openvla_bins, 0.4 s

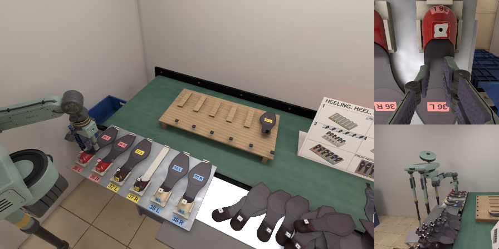R -421 94 884, -3 71 71, -90 -33 28, 19. Base. Camera 783, 3 -71 -70

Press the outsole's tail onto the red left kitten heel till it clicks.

128 134 134 128 128 128 28 128 128 128
